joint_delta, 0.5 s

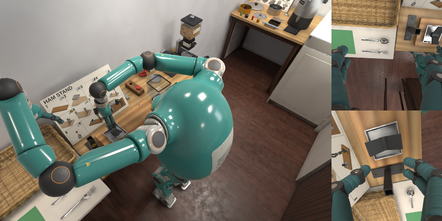R joints 110 -4 -70 68 91 -91 -74, 326 234 184, 0 1 -100, -98 20 0, 57, tips 0 -37 145, 12 37 146, -12 37 146. L joints -31 108 67 93 -69 111 -74, 333 494 380, 0 -1 -100, 0 -100 1, 126, tips 0 75 145, 12 -74 147, -12 -74 147. Torso joints 468. Base. Camera -272 512 1059, 38 -49 -79, -75 -66 4

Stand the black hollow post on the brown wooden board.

R507490508480504493386501t500500500i500500500m500500500 L498501498500500497499500 T501 B500500500
